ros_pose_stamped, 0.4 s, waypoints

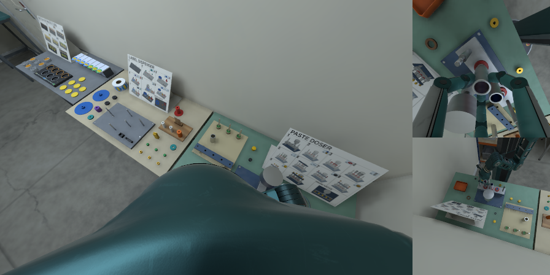R 92 -322 176, 0 0 -100, 24 97 0, 28, tips 0 -22 152, 20 12 152, -19 11 152. Base. Camera 95 -9 842, 49 -6 -87, -12 -99 0
pose: {position: {x: 0.0919, y: -0.3218, z: 0.1763}, orientation: {x: 0.123, y: 0.992, z: 0.001, w: 0.000}}
gripper: {position: 0.0284}
thumb: {thumb_x: 0.0000, thumb_y: -0.0219, thumb_z: 0.1522}
index: {index_x: 0.0202, index_y: 0.0117, index_z: 0.1523}
middle: {middle_x: -0.0192, middle_y: 0.0111, middle_z: 0.1518}
base: {forward: 0.0000, left: 0.0000, turn_left: 0.000}

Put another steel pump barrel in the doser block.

pose: {position: {x: 0.0928, y: -0.3212, z: 0.1594}, orientation: {x: 0.118, y: 0.993, z: 0.000, w: 0.001}}
gripper: {position: 0.0142}
thumb: {thumb_x: 0.0000, thumb_y: -0.0028, thumb_z: 0.1430}
index: {index_x: -0.0048, index_y: -0.0033, index_z: 0.1373}
middle: {middle_x: 0.0037, middle_y: -0.0018, middle_z: 0.1380}
